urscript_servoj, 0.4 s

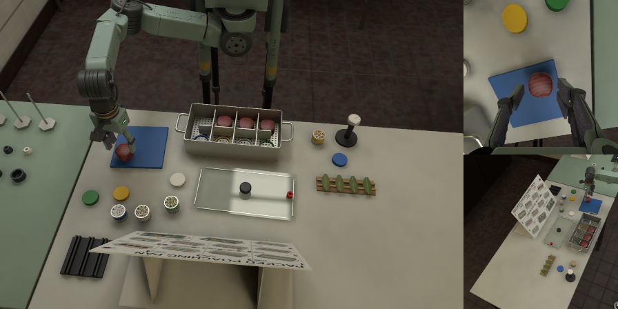R joints 81 107 -83 90 -72 97 23, 668 -297 66, 0 0 -100, -20 -98 0, 60. Torso joints 609. Base. Camera 1271 95 933, -57 -6 -82, -10 99 0
servoj([1.4194, 1.8723, -1.4428, 1.5762, -1.2638, 1.6939, 0.3999])
rq_move(127)
set_torso([0.609])
set_base([0.000, 0.000, 0.0000])

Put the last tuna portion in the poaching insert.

servoj([1.4213, 1.8582, -1.4563, 1.5904, -1.2774, 1.6772, 0.4058])
set_base([0.000, 0.000, -0.0001])
